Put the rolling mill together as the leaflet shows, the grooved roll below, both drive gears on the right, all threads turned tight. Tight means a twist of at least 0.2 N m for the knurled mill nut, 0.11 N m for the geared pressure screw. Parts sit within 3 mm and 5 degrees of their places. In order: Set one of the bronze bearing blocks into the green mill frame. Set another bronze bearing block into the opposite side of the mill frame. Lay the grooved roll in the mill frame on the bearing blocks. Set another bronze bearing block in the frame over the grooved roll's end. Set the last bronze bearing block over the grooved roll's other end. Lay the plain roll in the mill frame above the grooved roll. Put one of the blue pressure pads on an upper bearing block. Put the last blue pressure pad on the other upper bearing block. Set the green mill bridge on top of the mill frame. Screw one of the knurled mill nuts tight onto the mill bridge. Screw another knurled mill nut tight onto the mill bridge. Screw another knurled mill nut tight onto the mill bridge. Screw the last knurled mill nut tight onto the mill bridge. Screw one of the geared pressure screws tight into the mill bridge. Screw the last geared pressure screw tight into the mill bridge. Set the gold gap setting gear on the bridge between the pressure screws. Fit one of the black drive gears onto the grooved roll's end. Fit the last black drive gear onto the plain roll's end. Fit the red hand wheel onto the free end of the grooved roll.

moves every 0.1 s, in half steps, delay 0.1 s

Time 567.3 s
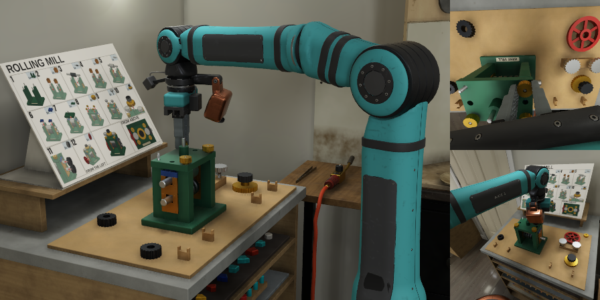C515 R472599635500600500535500594024

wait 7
R502494498
hold
hold
R502494498500500500510
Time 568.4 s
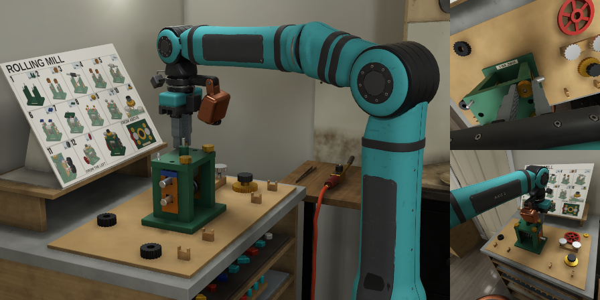C515 R472599635500600500553500585024

R502494498500500500509
hold
R500500498
R500500498500476500500
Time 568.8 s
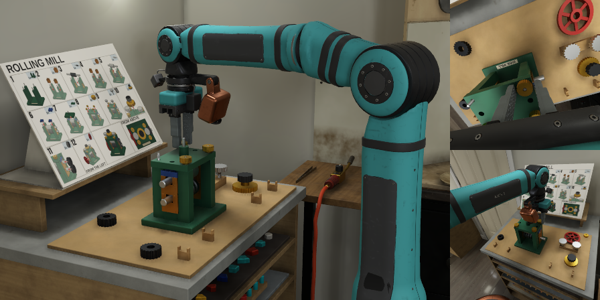C515 R472599635500600500553500585033

R500498498500432500500
R502498498500392500500
R502498498500372500500
R502498498500368500500
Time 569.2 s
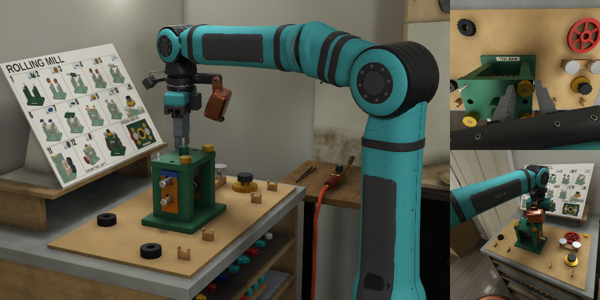C515 R472599635500600500514500599033

R502498498502366500500
R502498498502366502500
R502498498500364502500
R502496498500366500500
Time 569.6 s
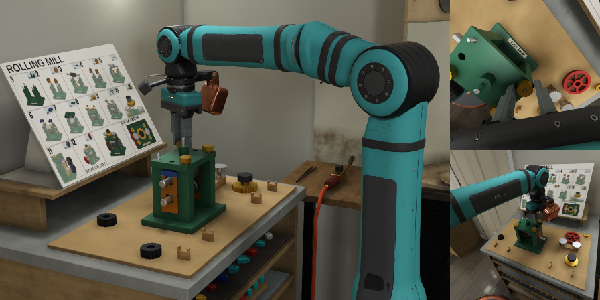C515 R472599635500600500438500579033

R500496498500366500500
R500498498500366500500
R502498498500366500500
R502498498500366500500
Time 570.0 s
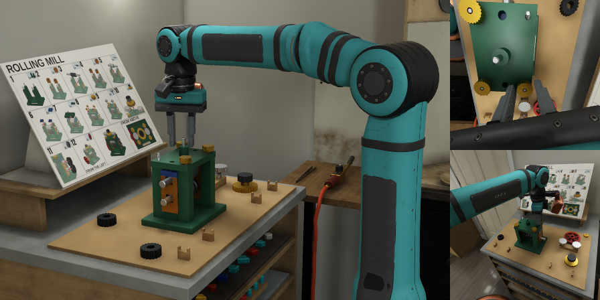C515 R472599635500600500400500509033

R502496498500382502500
R502498498500424502500
R502498498500464502467
hold
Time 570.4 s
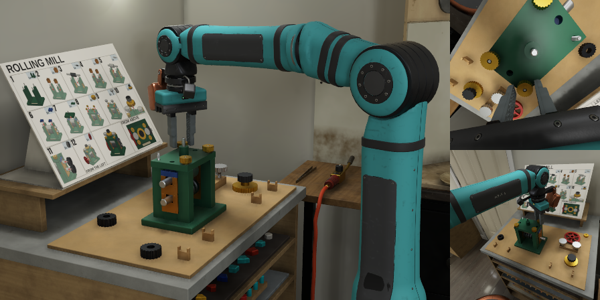C515 R472599635500600500414500449033

hold
hold
R502498498500516500500
R502498498500550500500
R502498498500584500500
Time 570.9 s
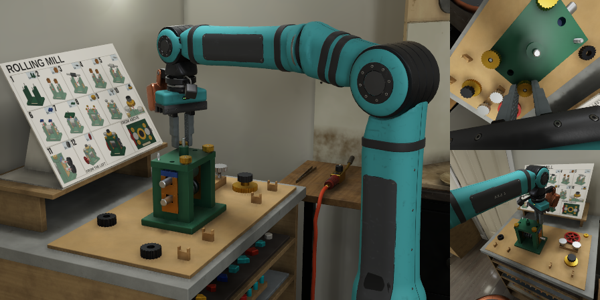C515 R472599635500600500414500449024

R502498498500604500500
R502498498500612500500
R502498498500612500500
R502498498500612500500
